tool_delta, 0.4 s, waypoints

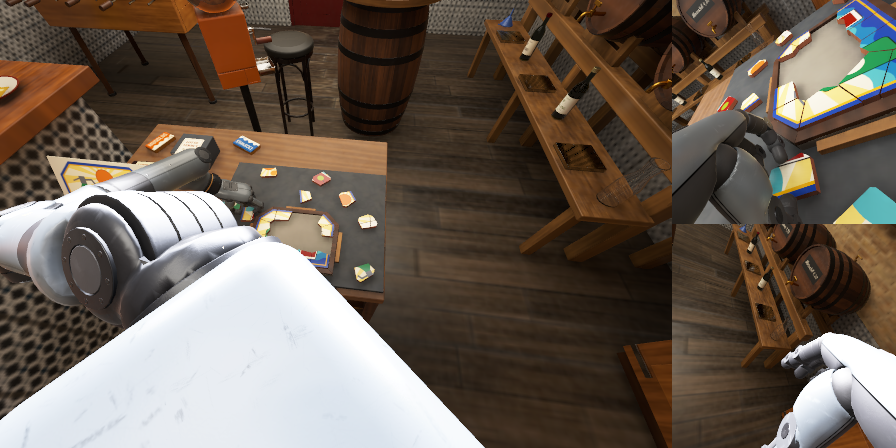R 532 168 107, 0 100 0, 73 0 68, 96, tips 17 -13 122, 29 106 123, 6 107 125, -18 107 121. L -288 674 478, 2 100 1, -97 2 -24, 19, tips 17 -22 108, 26 -69 109, 6 -44 72, -13 -40 64. Base. Head 47 57. Camera 1514, 0 84 54, 100 0 0

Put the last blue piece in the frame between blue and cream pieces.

R500500500 L500500489500500500485t500493498i499507498m500500496r500500496 B500500500 E500500
